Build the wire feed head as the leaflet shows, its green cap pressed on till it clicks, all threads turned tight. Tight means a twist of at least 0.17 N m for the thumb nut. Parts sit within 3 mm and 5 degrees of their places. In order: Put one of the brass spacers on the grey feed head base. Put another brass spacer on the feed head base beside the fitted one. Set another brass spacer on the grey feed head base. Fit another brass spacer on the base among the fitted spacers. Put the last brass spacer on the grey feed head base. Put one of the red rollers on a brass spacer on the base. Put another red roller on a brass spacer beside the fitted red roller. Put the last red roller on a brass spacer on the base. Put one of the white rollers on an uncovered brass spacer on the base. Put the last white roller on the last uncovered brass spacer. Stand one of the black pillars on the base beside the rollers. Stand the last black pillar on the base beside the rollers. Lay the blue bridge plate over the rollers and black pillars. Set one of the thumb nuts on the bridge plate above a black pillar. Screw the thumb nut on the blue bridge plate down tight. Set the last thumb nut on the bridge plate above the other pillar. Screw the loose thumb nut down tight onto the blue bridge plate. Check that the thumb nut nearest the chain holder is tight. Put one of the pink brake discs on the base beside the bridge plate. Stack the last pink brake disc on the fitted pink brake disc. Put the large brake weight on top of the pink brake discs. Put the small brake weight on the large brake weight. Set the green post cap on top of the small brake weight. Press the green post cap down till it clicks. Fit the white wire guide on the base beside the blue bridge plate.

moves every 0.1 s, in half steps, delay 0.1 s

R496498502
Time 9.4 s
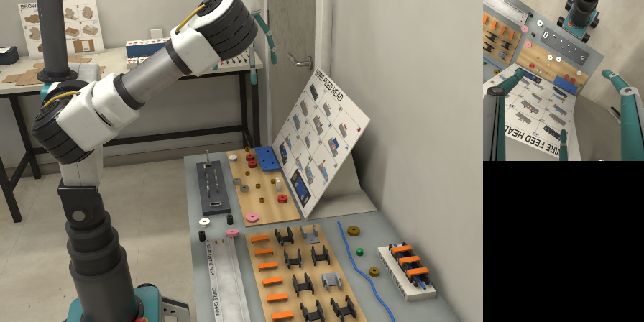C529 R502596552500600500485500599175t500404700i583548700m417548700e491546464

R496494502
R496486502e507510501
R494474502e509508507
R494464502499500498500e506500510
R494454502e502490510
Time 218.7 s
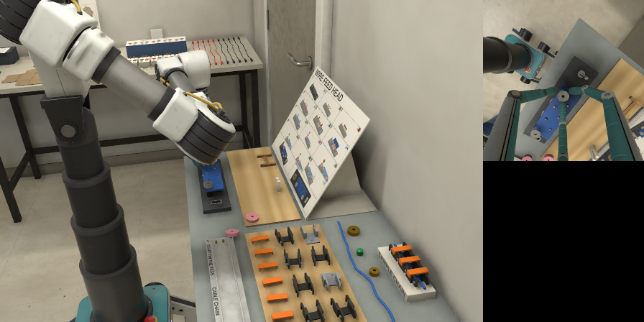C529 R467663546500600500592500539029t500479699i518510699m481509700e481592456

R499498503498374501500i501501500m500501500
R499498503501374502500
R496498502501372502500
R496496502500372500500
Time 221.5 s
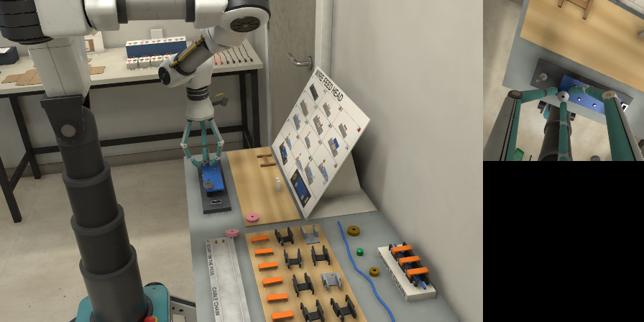C529 R467662546500600500501500400028t500480699i518510699m483510700e500538477

R496500502500594500500t500505500i496498500m504497500
R498500501500620500500t500501500i496498500m500499500
R498498501500632500500t500500499i501500500
R500498500500634500500t500505499i494497498m506496498
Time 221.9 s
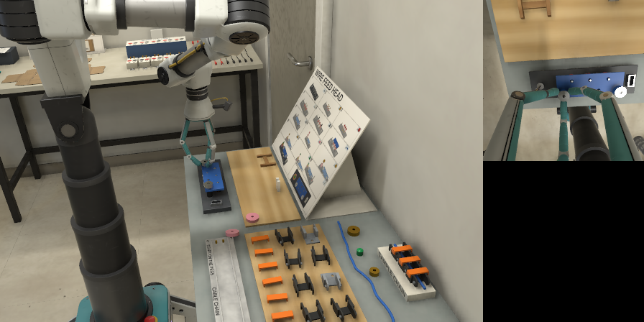C529 R467662546500600500440500420022t500482700i515508700m485509700e500546473

R498500501500634500500t500510497i489495496m512492495
R498500501499634498500t500513496i483492494m517490493
R496500502500634500500t500508497i488496496m511492495
R496498502500634500500m511492496
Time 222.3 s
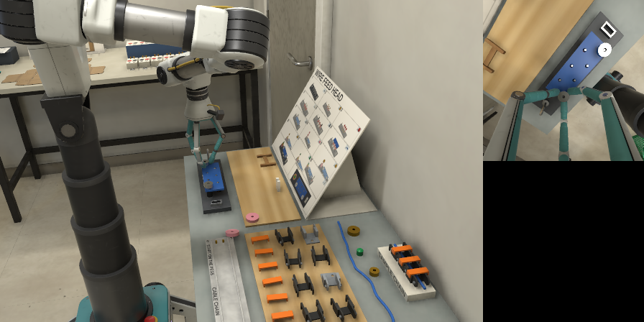C529 R467663546500600500402500479019t500485699i514507699m487509699e499554468

R496498502500634500500t500507498e485556474
R499498503500634500500m510492496
R499498503500634500500
R499498503500636500500
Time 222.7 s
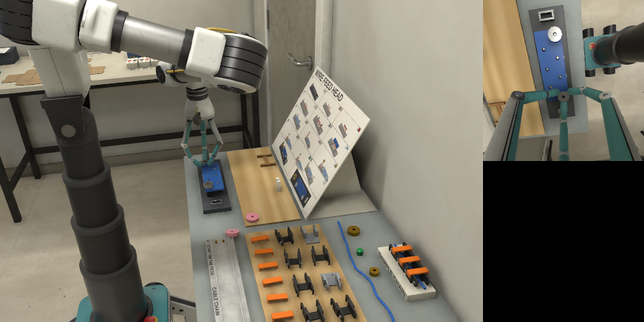C529 R467663546500600500424500565019t500484699i515507699m486509699e495567462

R498498501500636500500e476556479
R499500503500634500500
R499498503500634500500
R498498501500634500500i488497496
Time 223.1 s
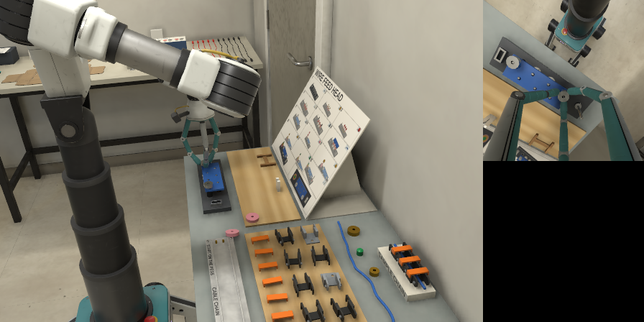C529 R467663546500600500486500599019t500484699i514507699m486509699e492575459

R498498501500634500500
R498500501498634501500e464558487
R498500501497634499500
R498498501499636498500
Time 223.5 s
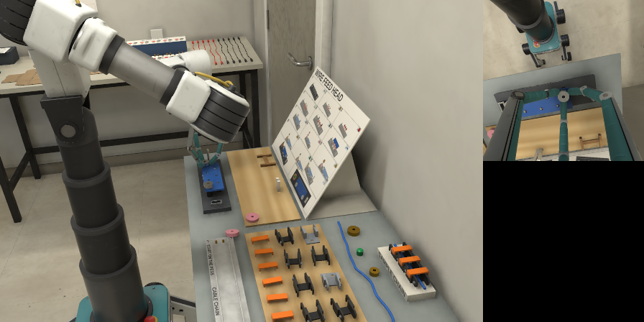C529 R466663546499600500563500578019t500485699i514508699m486509699e485586457

R498498501499636498500
R498498501500634500500e449558491
R498500501500634500500
R498498501499630498500t500508498i486496496m511491496
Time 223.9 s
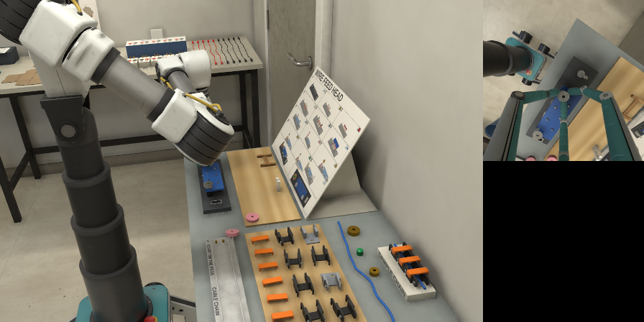C529 R467663546499600500600501507019t500484699i514508699m486509699e477597456

R498498501499620498500i487497496m510492496e447552502
R498498501499582498500
R498500501500542500500t500509497i486496495m511491495
Rt500508498i488496496m510492496
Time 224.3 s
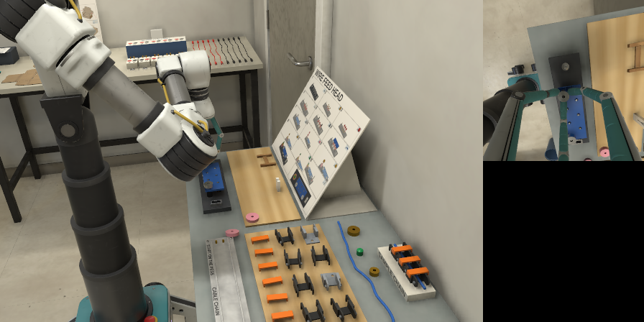C529 R467663546500600500584501446019t500484699i514509699m486508699e468606456

hold
R497498499499500498500
hold
hold
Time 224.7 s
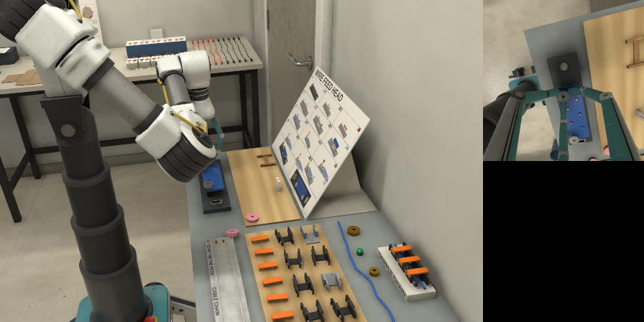C529 R467663546500600500582500443019t500484699i514508699m486508699e467606456

R498498501500494500500t500507498i490497497m509494497
R498498501500482500500t500502499i497499499m503498499
R498498501500448500500t500499500i501500500m499500500
R498498501500412500500t500499500i501501500m499501500e545458494
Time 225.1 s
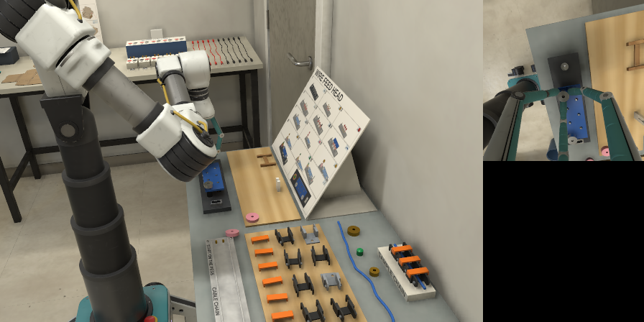C529 R467663546500600500588500453021t500483699i515509699m485508700e469605456

R498498501500388500500t500498500i502501500m499502500
R498498501500378500500t500498500i502501500m498502500
R496498502500376500500t500497500i502501500m497502500e552440500
R496498502500376500500
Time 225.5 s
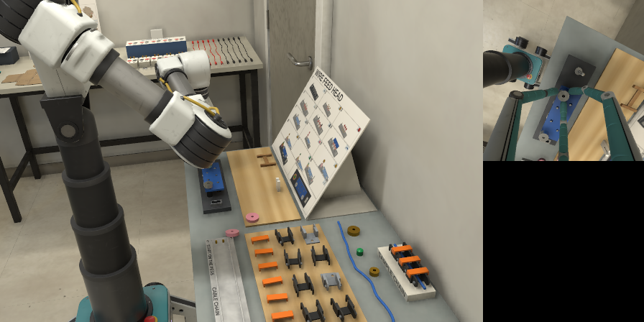C529 R467663546500600500599500513026t500481699i517510699m483510700e476598455

R498498501500376500500t500498500i501501500
R499500503498376501500i501501500
R499500503498376501500e541440509
R499498503500376500500i501500500
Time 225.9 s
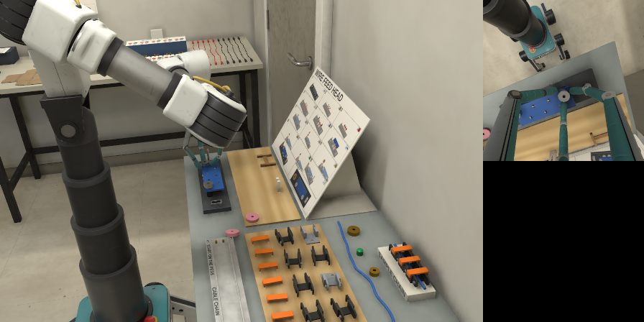C529 R467663546500600500555500583030t500478700i518511699m482511700e486585457

R498498501500376500500
R496498502501374502500
R496498502498374501500
R498498501498376501500e529438518
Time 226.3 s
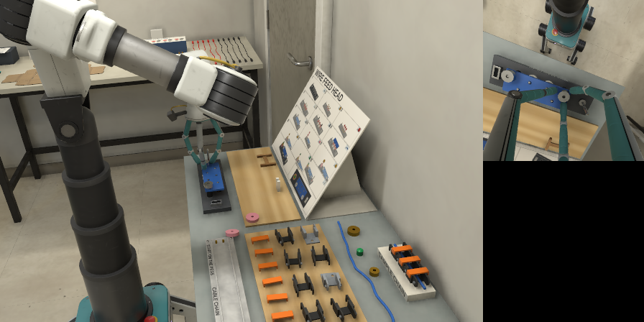C529 R467663546500600500482500598030t500478700i519511699m482511700e491576459

R498498501500376500500
R498498501500376500500
R497498503500376500500
R497498503500376500500
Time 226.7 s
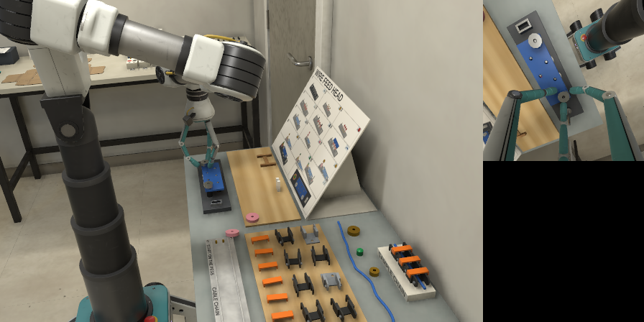C529 R467663546500600500425500567030t500478700i519511699m481511700e495568462

R498498501500376500500
R498498501500374500500
R498498501500374500500
R498498501500376500500e512438530
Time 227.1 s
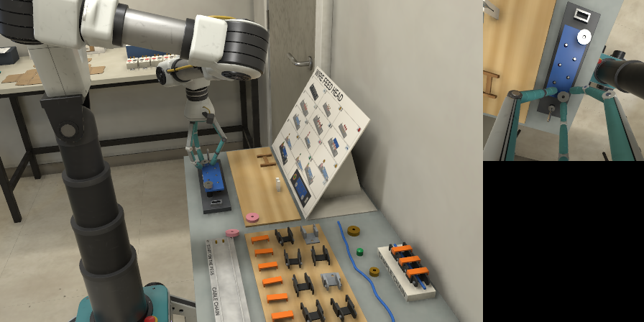C529 R467663546500600500400500497030t500478700i519511699m481511700e498558466

R498498501500376500500
R498498501500376500500
R498498501500376500500
R498498501499376498500
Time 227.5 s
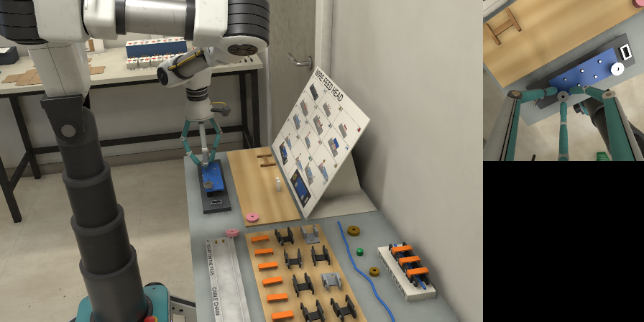C529 R466663546500600500430500429030t500478700i519511699m481511700e499548471

R498498501499376498500
R499498503500382500500
R499498503500418500500
R498498501500458500500
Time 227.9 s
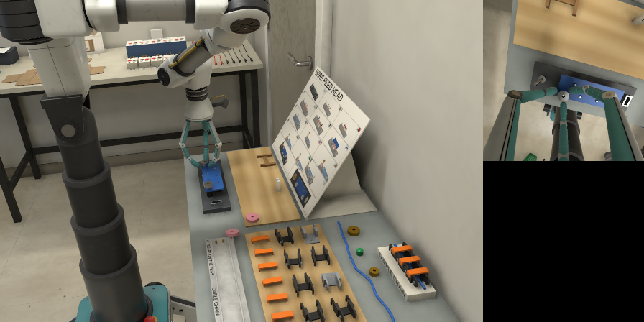C529 R467663546500600501496501400030t500478700i519511699m481511700e500539477

hold
R498498501
hold
Rt500503500i498499500m503498500
R499498503500506500500t500505500i496498500m505497500
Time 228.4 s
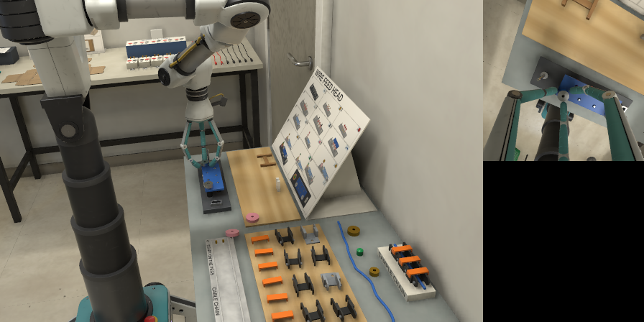C529 R466663546500600501506501400030t500478700i519511699m481511700e499537479

R498498501500518500500t500505500
R498498501500554500500t500505500i496498500m505497500
R498500501500594500500t500501500i496498501m500499500
R499500503500622500500i496498500
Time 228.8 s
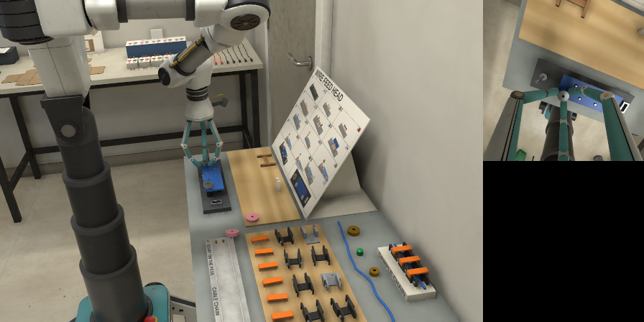C529 R466663546500600501494501400022t500483700i515509699m486509700e500538478

R498500501498632501500t500505498i495497498m507495497
R498500501498634501500t500510497i491495496m513492495
R496500502500634500500t500510497i490496496m514492495
R496498502499634498500i489498496
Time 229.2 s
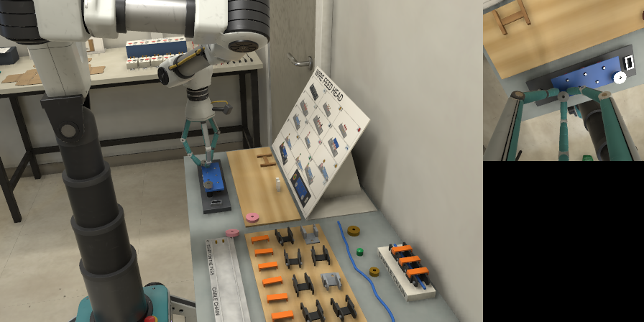C529 R467663546500600500427500432019t500484699i514506699m486509700e499548471

R496498502499634498500m512491495
R496498502500634500500i488499496
R496498502500634500500m511490495
R496498502500634500500e485552474
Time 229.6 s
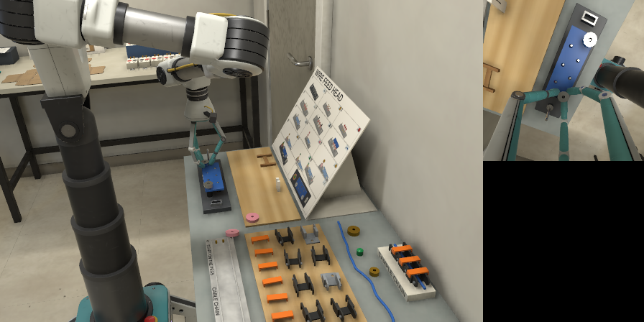C529 R467663546500600500400500507019t500484699i514506699m487509700e498559466

R496498502500634500500
R499498503500634500500
R499498503500634500500
R499498503500634500500
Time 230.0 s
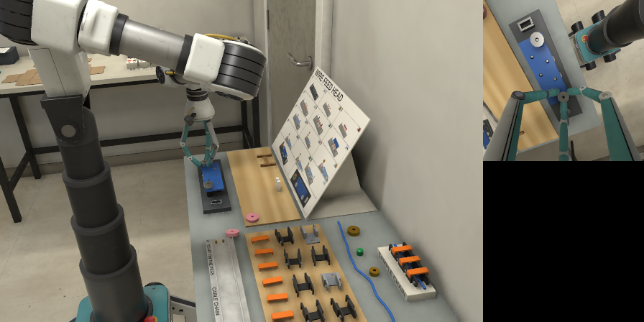C529 R466663546500600500437500577019t500484699i514507699m486509700e494569462

R499498503500634500500
R498498501500636500500i488499496e470556480
R498498501499636498500
R498498501497634499500
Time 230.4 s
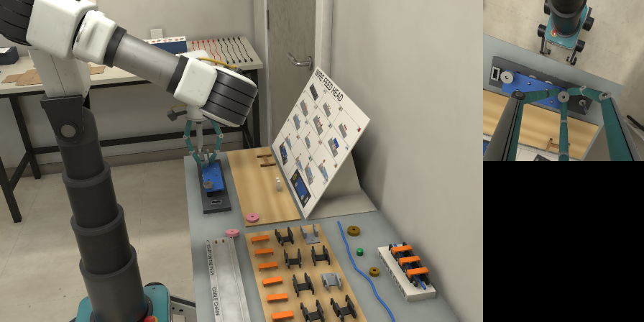C529 R466663546499600500524500597019t500485699i514507699m486509700e488582457

R499498503500634500500
R500498500500634500500
R500498500500634500500e454560489
R500498500499634498500
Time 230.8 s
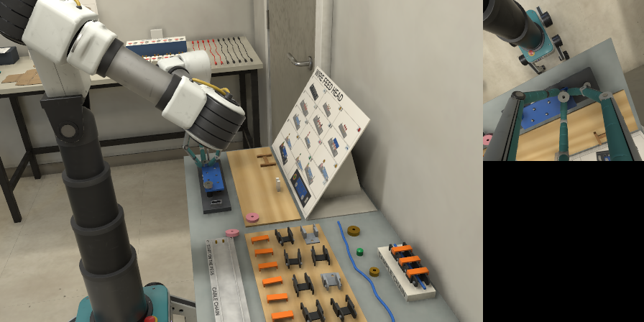C529 R466663546499600500587501549019t500485699i514508699m486509700e480593456

R498498501499634498500i486499496m513489495
R498498501499632498500t500510497i484498495m514489494e445558499
R497498499500624500500t500508498i486499496m513489495
R497498499500586500500t500509497i485498495m514489494
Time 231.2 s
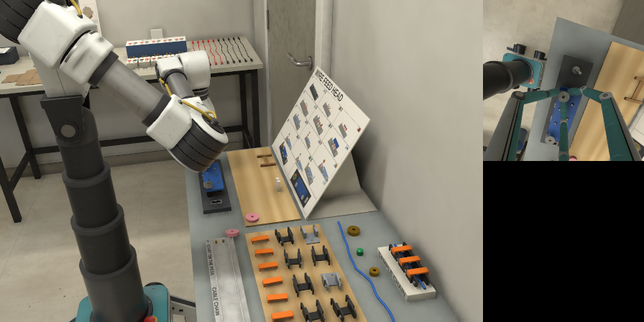C529 R466663546499600500598501480019t500485699i514508699m486509699e473601455

R497498499t500511497i483497495m516488494
Rt500512496i482497494m516488493
R497498499499502498500
Rm516488494
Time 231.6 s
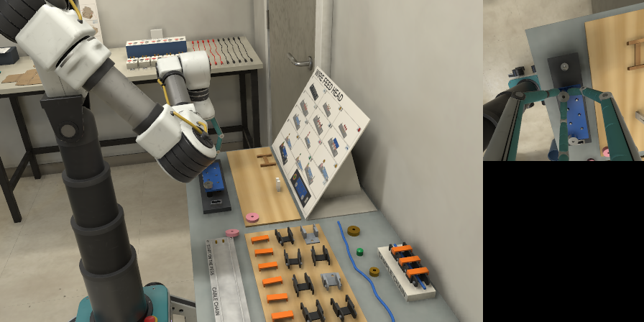C529 R467663546499600501584501445018t500485699i513508699m486508699e468606456

hold
R498498501500500500500
hold
hold
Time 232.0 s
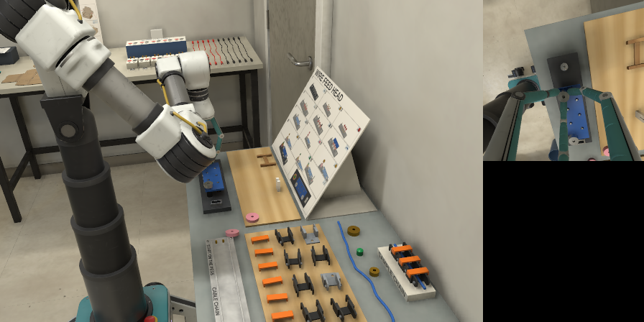C529 R467663546500600501583501444018t500485699i513508699m486508700e467606456

hold
R497498499500492500500t500510497i485497495m514491494
R497498499499478498500t500504499i494499498m506496498
R497498499499442498500t500499500i501500500m499500500
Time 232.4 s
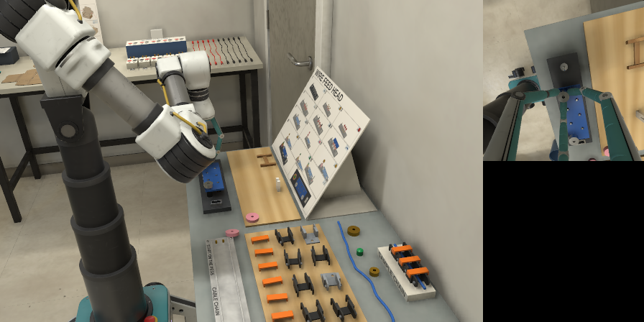C529 R467663546499600501583501444018t500485699i513508699m486508700e467606456

R497498499499404498500t500499500i501501500m499501500
R497498499498376501500t500499500i501501500m499501500e559440497
R497498499498366501500t500499500i502501500m498502500
R496498502498364501500t500497500i503501500m497502500
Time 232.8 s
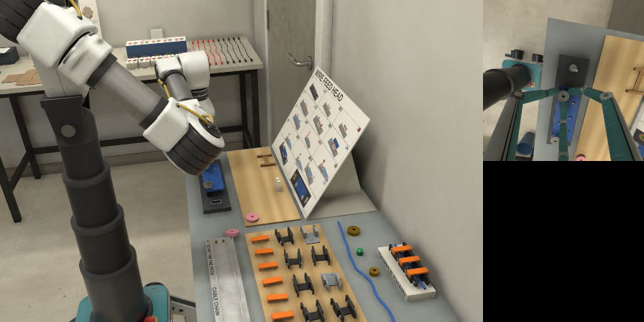C529 R467663546500600500600500499023t500482700i515510699m484509700e476598455

R496498502501364502500i503501500m497502500e554434504
R496498502501366502500
R498498501500366500500t500499500
R498498501500366500500
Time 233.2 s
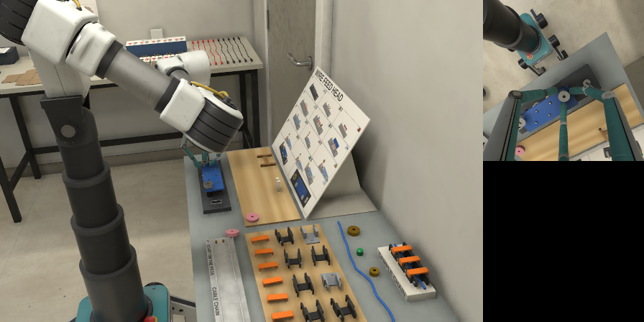C529 R467663546500600500576500566030t500479700i518511699m481511700e483589456

R499498503498366501500e538434515
R499498503498366501500
R499498503500366500500
R496500502500366500500
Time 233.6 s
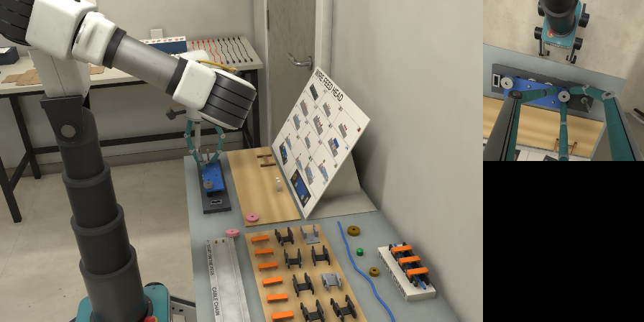C529 R467663546500600500504500600030t500479700i518511699m481511700e490578459

R498498501500366500500e529436518
R498498501498366501500
R498498501500366500500
R496498502500366500500
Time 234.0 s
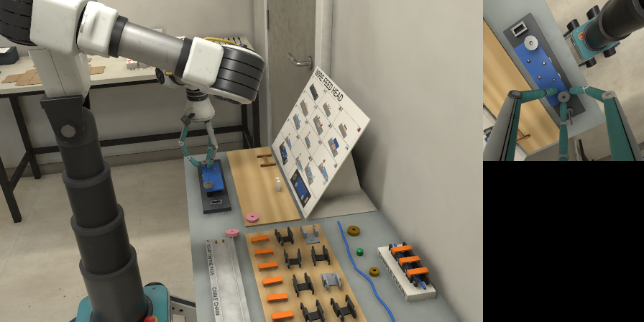C529 R467663546500600500430500571030t500479700i518511699m481511700e495567462

R496498502500368500500
R498498501500366500500
R498498501498366501500
R498498501500366500500e510438530
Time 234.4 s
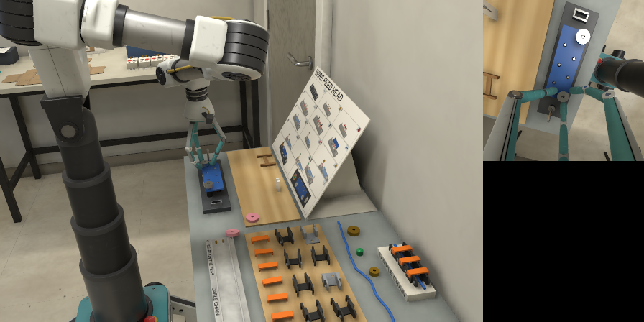C529 R467663546500600500401500487030t500479700i518511699m481511700e498555468

R498498501500366500500
R498498501500366500500
R499498503500366500500
R499498503500366500500
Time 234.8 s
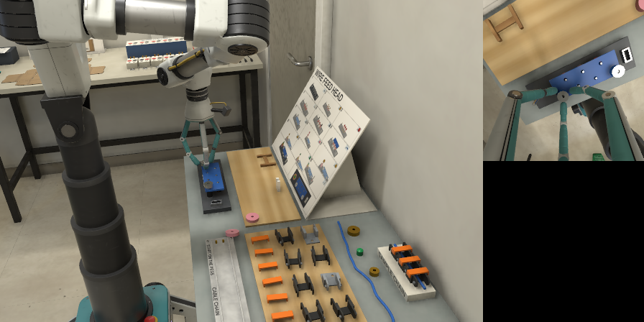C529 R466663546500600500442500419030t500479700i518511699m481511700e500544474

R498498501500374500500
R498498501500412500500
hold
R498498501500486500500
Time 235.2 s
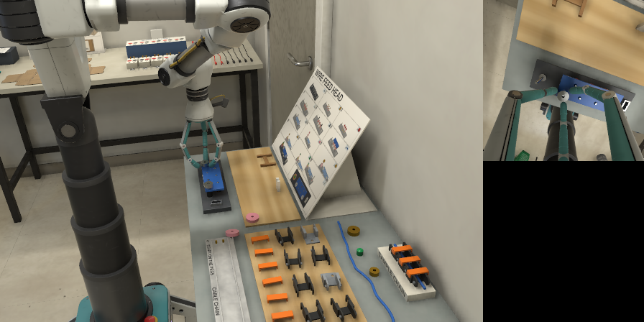C529 R467663546500600500501500400030t500479700i518511699m481511700e499538478

R498498501
hold
Rt500503500i498499501m503498500
R497498503500506500500t500505500i496498501m505497500
R497498503500518500500t500505500i496497500m505497500
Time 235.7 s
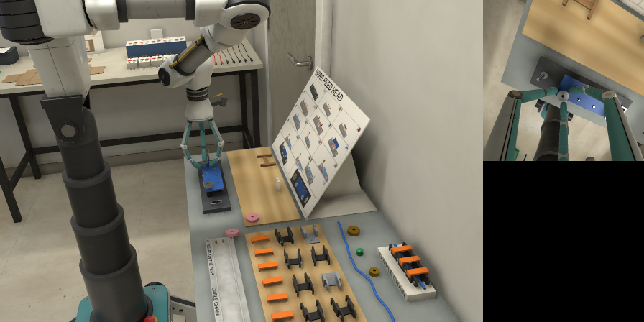C529 R467663546500600500508500400029t500479700i518511699m481511700e499537479

R499498503500556500500t500505500i495497500m505497500
R499500503500594500500t500501500i499499500m505497500
R499500503500622500500t500505498i493497497m506495497
R499500503499630498500t500509497i487494495m511491495
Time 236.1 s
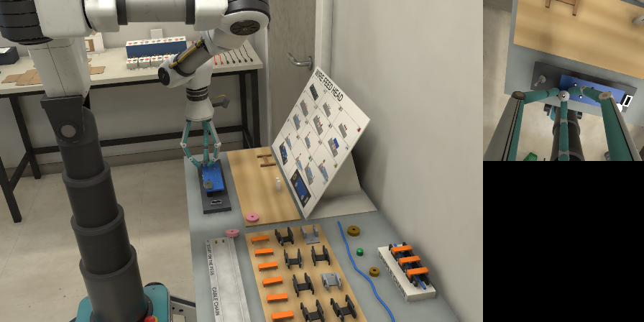C529 R466663546500600500479500402021t500483700i515508701m486509701e500541476

R498500501499634498500t500512496i484493494m513490494
R498498501500634500500t500511496i486493495m514490494
R498498501500634500500i486492495e493554466
R498498501500634500500m514490494
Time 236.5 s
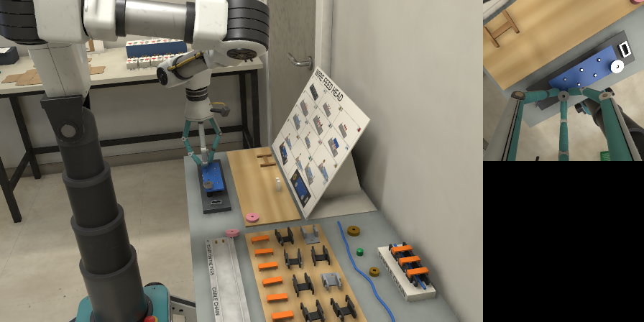C529 R466663546500600500415500447019t500484699i514508699m487509700e499551470

R498498501500634500500
R498498501500634500500
R498498501500636500500t500512496i485492494m515489493
R498498501498636501500e481556475
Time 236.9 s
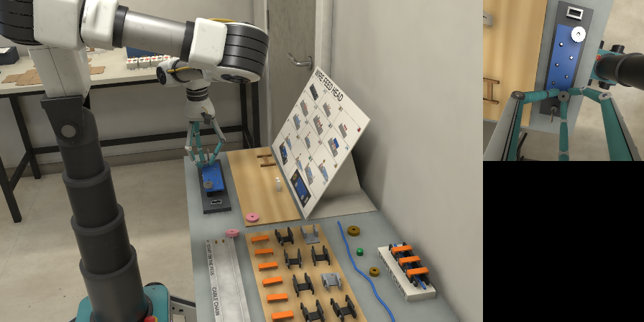C529 R467663546500600500403500526019t500484699i514508699m487509700e497561465

R496498502498634501500
R496498502499634498500i485491494
R496498502499634498500
R496498502500634500500e472558479
